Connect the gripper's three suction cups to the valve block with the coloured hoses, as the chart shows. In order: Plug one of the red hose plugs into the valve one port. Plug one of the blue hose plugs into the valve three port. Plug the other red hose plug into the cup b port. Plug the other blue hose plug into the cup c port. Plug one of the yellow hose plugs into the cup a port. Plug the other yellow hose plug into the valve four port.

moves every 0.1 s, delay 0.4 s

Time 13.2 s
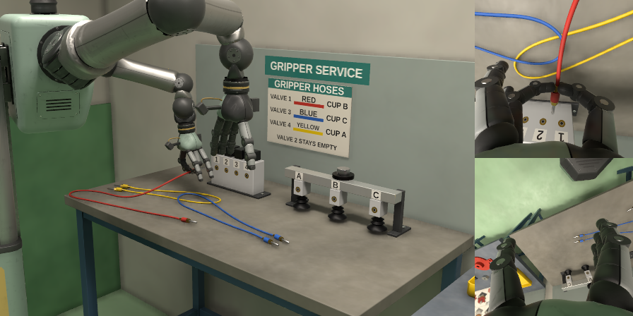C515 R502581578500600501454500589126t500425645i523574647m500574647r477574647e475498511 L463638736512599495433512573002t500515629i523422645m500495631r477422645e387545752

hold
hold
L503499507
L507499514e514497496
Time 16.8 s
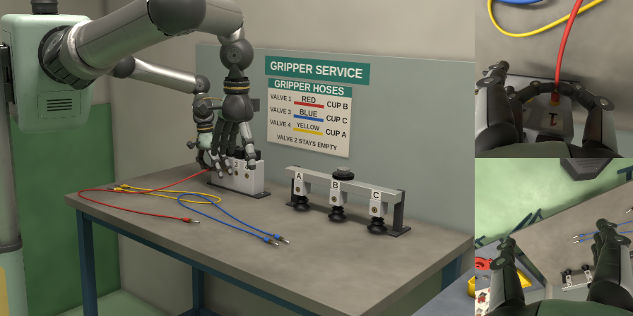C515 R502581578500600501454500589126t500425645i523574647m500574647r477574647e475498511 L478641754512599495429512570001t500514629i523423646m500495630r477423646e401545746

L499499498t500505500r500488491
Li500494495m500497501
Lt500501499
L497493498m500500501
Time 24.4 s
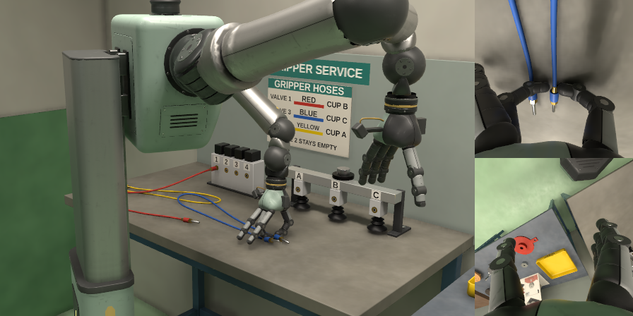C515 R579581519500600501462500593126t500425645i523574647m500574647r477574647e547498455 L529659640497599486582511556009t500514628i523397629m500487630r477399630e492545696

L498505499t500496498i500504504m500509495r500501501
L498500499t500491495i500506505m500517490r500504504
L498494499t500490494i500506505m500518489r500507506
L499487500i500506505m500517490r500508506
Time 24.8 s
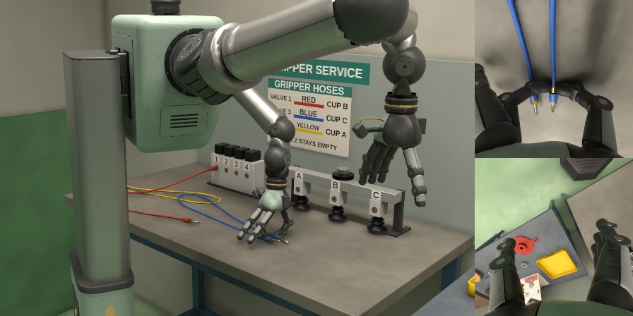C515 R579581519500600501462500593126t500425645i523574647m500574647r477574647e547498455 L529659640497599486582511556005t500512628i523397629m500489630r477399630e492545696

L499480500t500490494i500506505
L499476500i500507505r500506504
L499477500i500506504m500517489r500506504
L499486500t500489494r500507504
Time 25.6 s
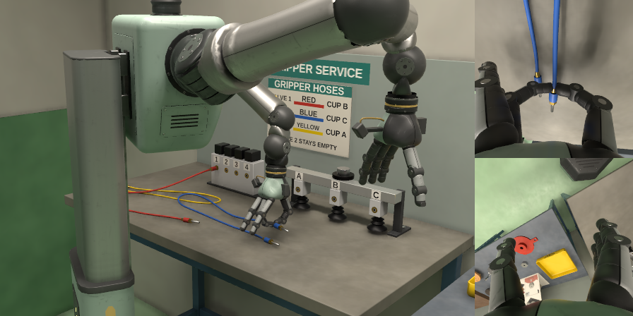C515 R579581519500600501462500593126t500425645i523574647m500574647r477574647e546498454 L529649639497599486582510556001t500511627i523410639m500492629r477410639e490540698

L494491508500495500500t500484489i500503501m500525481r500504502
L489484517500489500500m500525480r500503502
L482477528500483501500t500484489i500502501m500526480r500503501e468482519
L476474536500478501500i500504502
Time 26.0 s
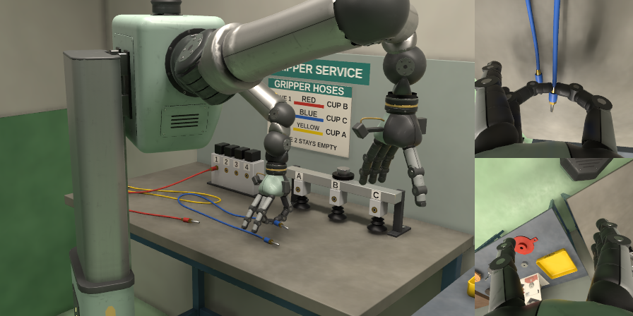C515 R579581519500600501462500593126t500425645i523574647m500574647r477574647e547498455 L529648639497599486582510556001t500510628i523415642m500491629r477416643e490540698

L474477540500475501500t500484489
L474482541500475501500i500503501
L474487541500475501500
L475490540500475501500
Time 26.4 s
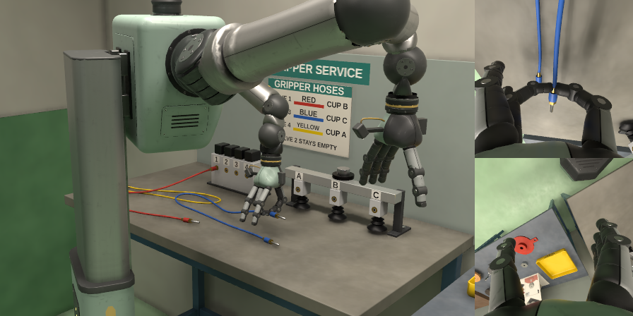C515 R579581519500600501462499593126t500425645i523574647m500574647r477574647e546498454 L525642646499599486572511569000t500510628i523418643m500492629r477421645e481535704

L475494540500474501500
L475498540501474501500
L475500540501475501500
L475500540500475500500
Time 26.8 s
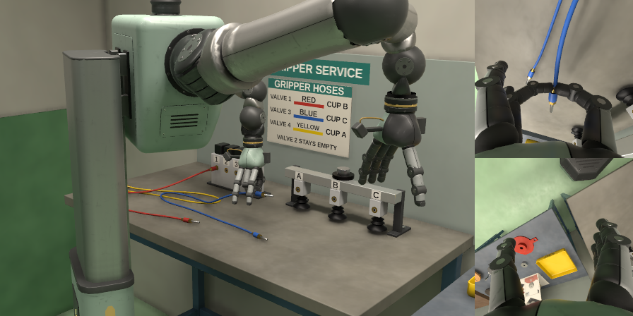C515 R579581519500600501462500593126t500425645i523574647m500574647r477574647e546498454 L513633664503599486541511591000t500510628i523422645m500492629r477423645e457530711

L474499540500475500500
L474500540500474501500
L474501540500474501500
L475503540500475500500
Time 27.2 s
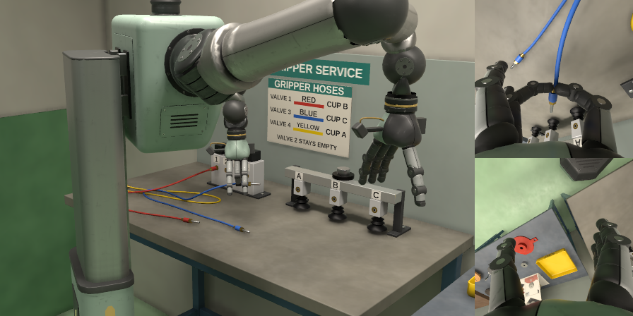C515 R579581519500600501462500593126t500425645i523574647m500574647r477574647e547498455 L503632682507599488503512599000t500510628i523421645m500492629r477423645e435529711

L476506540500475500500
L478509540500476501500
L488513538501481501500
L499516533501487500500
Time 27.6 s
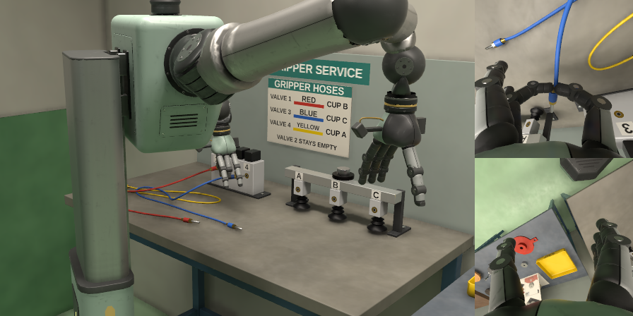C515 R579581519500600501462500593126t500425645i523574647m500574647r477574647e547498455 L492632701510599491464512593000t500510628i523421645m500492629r477423645e419527708

L508514524500493500500
L511511516
L507506507501500500500
hold
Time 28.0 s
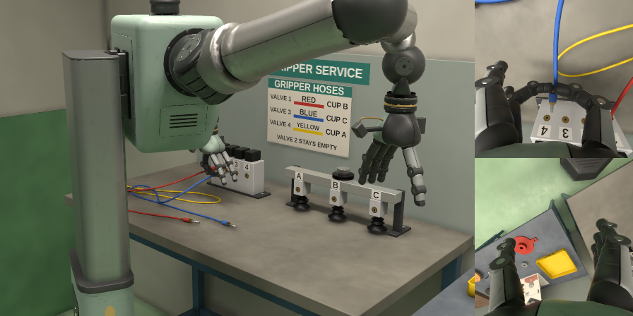C515 R579581519501600501462500593126t500425645i523574647m500574647r477574647e547498455 L483637718512599495435512575000t500510628i523421645m500492629r477423645e414527706

hold
hold
hold
hold
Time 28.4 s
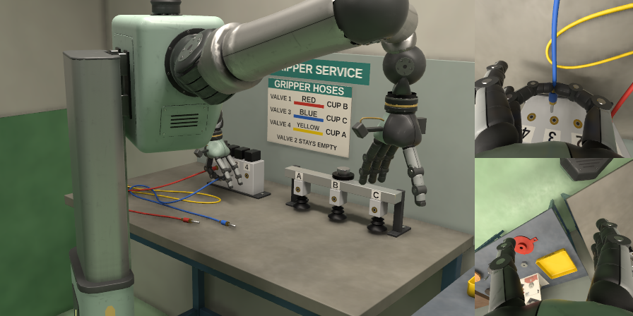C515 R579581519500600500462500593126t500425645i523574647m500574647r477574647e547498455 L487642727512599495430512570000t500510628i523421645m500492629r477423645e421528708

L500499498
L500499498
L500499498
hold
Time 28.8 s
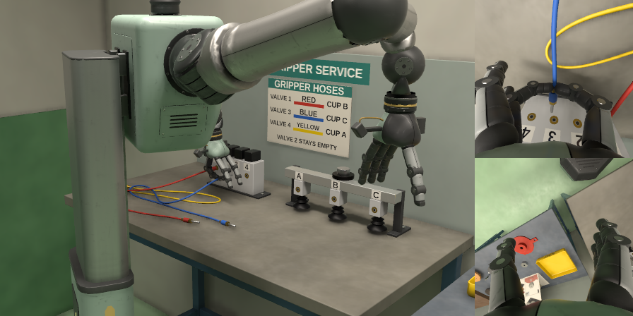C515 R579581519501600501462500593126t500425645i523574647m500574647r477574647e547498455 L487642726513599496430512570000t500510628i523421645m500492629r477423645e420528708

hold
L499499499
L500498503499500500500
L502497510
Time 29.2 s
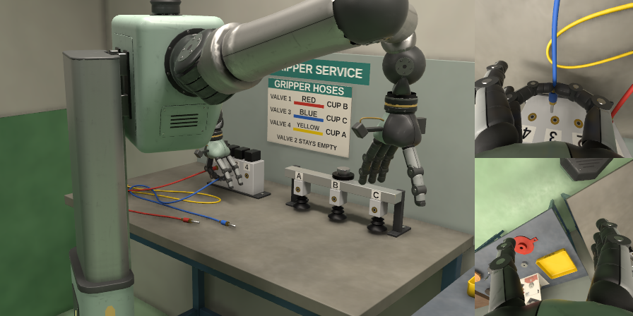C515 R579581519500600500462500593126t500425645i523574647m500574647r477574647e547498455 L487642726513599496430512570000t500510628i523421645m500492629r477423645e421528708

L506498514
L509500513500499500500
L508501510
L507501508
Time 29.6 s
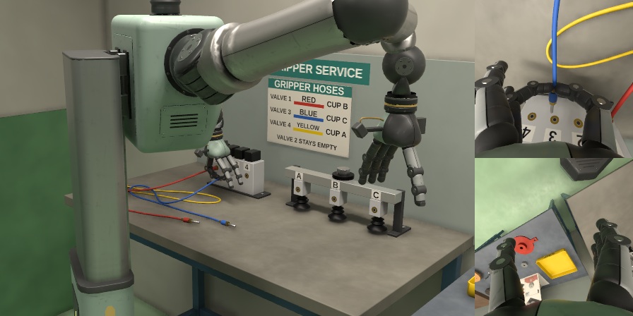C515 R579581519500600501462500593126t500425645i523574647m500574647r477574647e547498455 L488642727512599495430512570000t500510628i523421645m500492629r477423645e421529708

L507500507
L508497508
L512495511
L516496515
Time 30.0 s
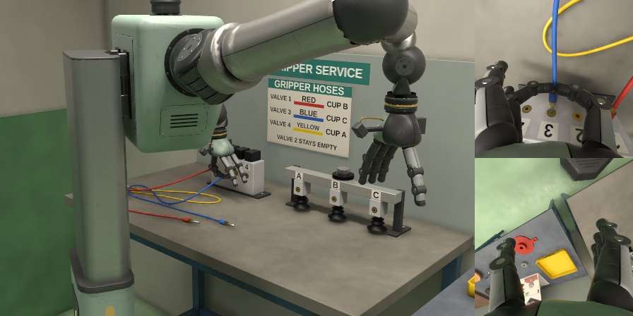C515 R579581519500600500462500593126t500425645i523574647m500574647r477574647e547498455 L491642733512599495429513570000t500510628i523421645m500492629r477423645e426529709

L517499516
L519498519
L520498519
hold
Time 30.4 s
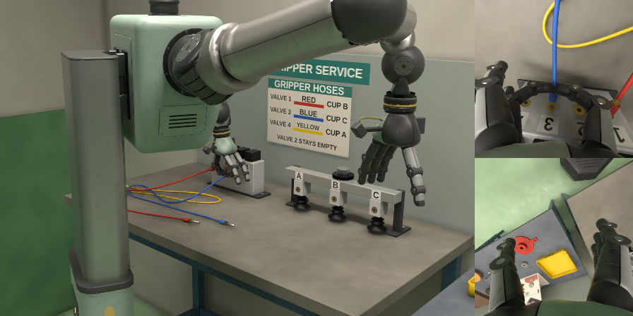C515 R579581519501600501462500593126t500425645i523574647m500574647r477574647e547498455 L494642736512599494429512570001t500510628i523421645m500492630r477422645e430530710

hold
hold
hold
L505498504
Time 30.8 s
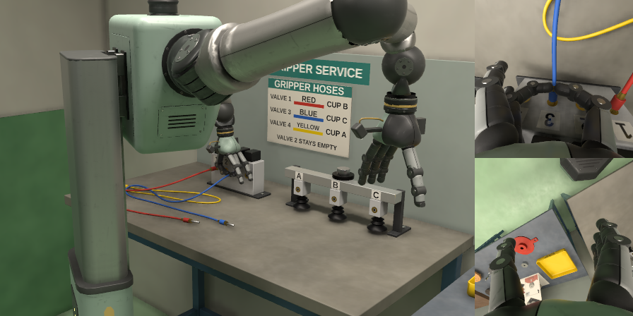C515 R579581518501600501462499593126t500425645i523574647m500574647r477574647e547498455 L496642738511599494429512569001t500510628i523421645m500491630r477422645e435531711

L498498497
L497499496
L498499497
hold
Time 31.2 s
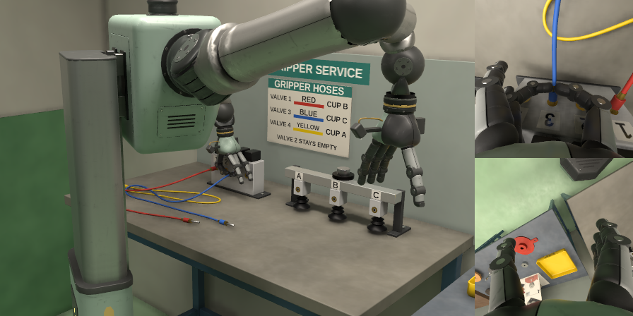C515 R578581518501600501462499593126t500425645i523574647m500574647r477574647e547498455 L496642738511599495429512569001t500510628i523421645m500492630r477422645e435531711

hold
hold
hold
L498499498500501500500
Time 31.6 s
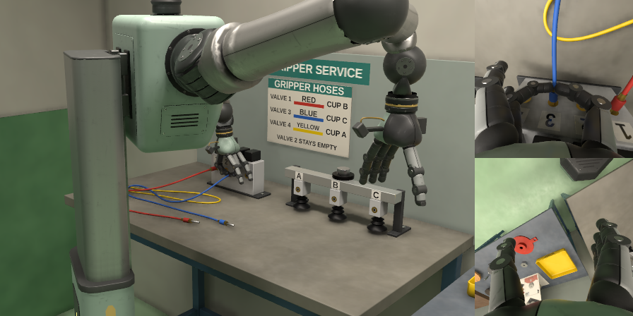C515 R579581520500600500462500593126t500425645i523574647m500574647r477574647e547498455 L496642737513599495429512570000t500510628i523421645m500492630r477422645e431530711

Lt500483488i500501500
Lt500489492i500494497m500519486r500493497
Lt500500498i500486492m500504496r500487493
Lt500508500i500481489m500493500r500482489
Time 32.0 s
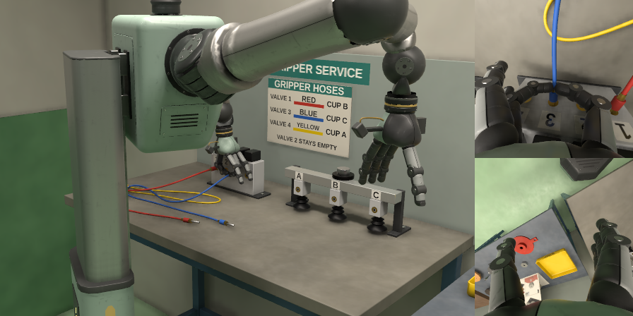C515 R579581519500600500462500593126t500425645i523574647m500574647r477574647e547498455 L496642737513599495429513570000t500510628i523421645m500492630r477422645e431530710

Lt500509501i500484489m500491501r500486491
Lt500509502i500487491m500490501r500489492
Lt500504501m500495501r500493495
Lr500495496
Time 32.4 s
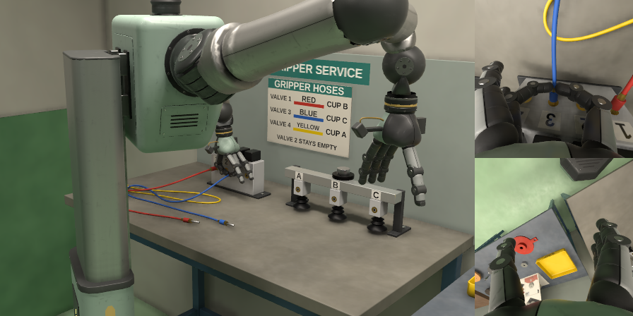C515 R579581519500600500462500593126t500425645i523574647m500574647r477574647e547498455 L496641737513599495430513570002t500511628i523413640m500491630r477414641e431530710

L499498499r500496497
L497488496
L493476491t500501500m500499500
L481471480500501501500
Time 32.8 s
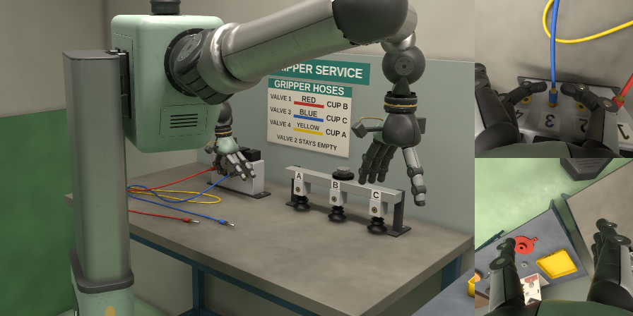C515 R579581519501600501462500593126t500425645i523574647m500574647r477574647e547498455 L495641737513599495430513570019t500519629i523398630m500482631r477401632e431530710

L471472468500504500500
L470483460500514500500t500501500
L475494458500524500500
L479500460500529500500
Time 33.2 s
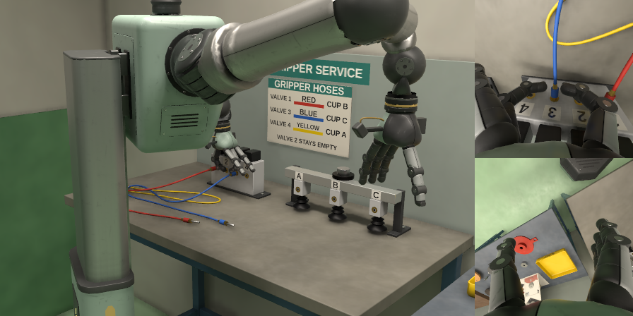C515 R579581519500600500462500593126t500425645i523574647m500574647r477574647e547498455 L493635734513599495430512570019t500519629i523398629m500482631r477398629e427529710

Re501499501 L481501461500530500500e482500492
L482500460500530499500
L481499460500530499500
L479499460500530500500
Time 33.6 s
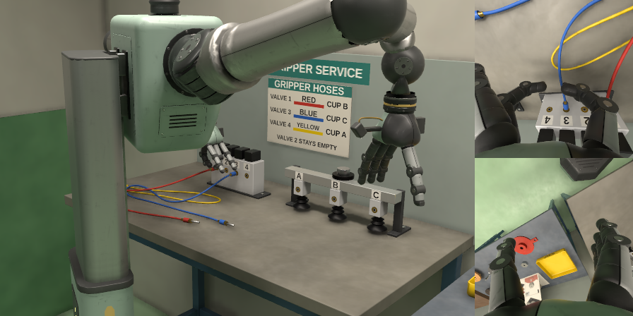C515 R579581519501600501462500593126t500425645i523574647m500574647r477574647e547498455 L481629717511599493451512586021t500520629i523398629m500481631r477398629e411525705

L480500459500531499500
L481505460499530499500
L481512461499529500500
L482523464500523500500e503503502
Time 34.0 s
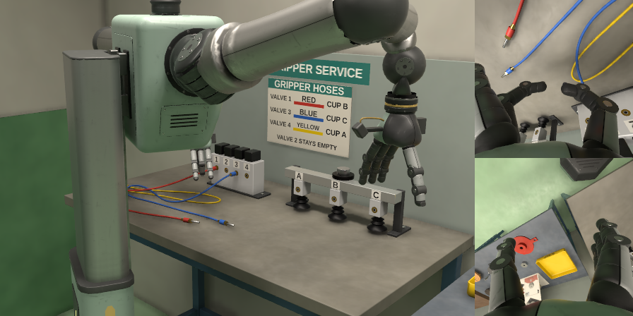C515 R579581519500600500462500593126t500425645i523574647m500574647r477574647e547498455 L473629700508599490495511599021t500520629i523398629m500481631r477398629e403525701

L483531469500515499500
L487528478499507499500
L492521487
L496511494500500500500
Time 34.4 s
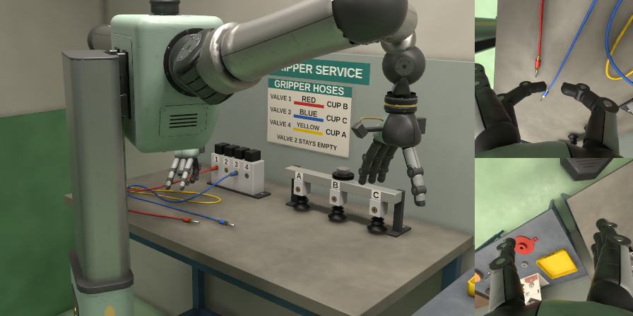C515 R579581519500600501462500593126t500425645i523574647m500574647r477574647e547498455 L464634682503599487539511592021t500520629i523398629m500481631r477398629e400523699

hold
L499499499
hold
hold
